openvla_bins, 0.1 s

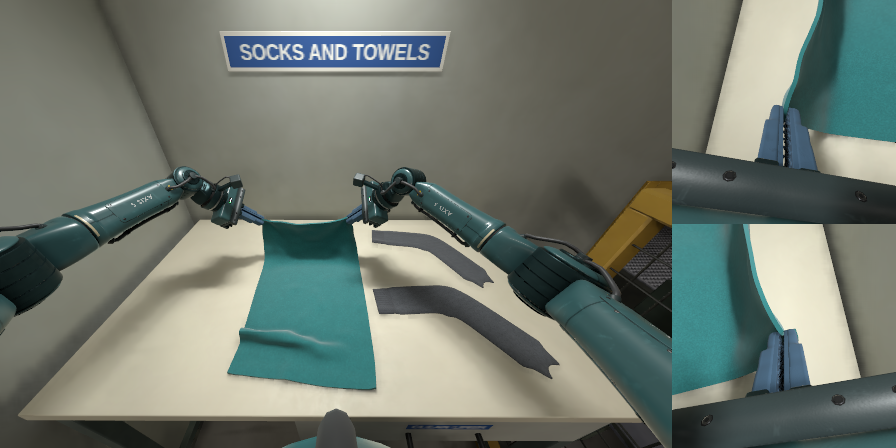R 45 -15 661, -58 39 72, 0 -88 47, 3. L -229 -12 664, 58 39 72, -1 88 -47, 4. Base. Head 0 34. Camera 1321, 0 -83 -56

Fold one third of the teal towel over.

128 126 137 135 128 128 0 128 126 137 135 128 128 15 128 128 128 128 128
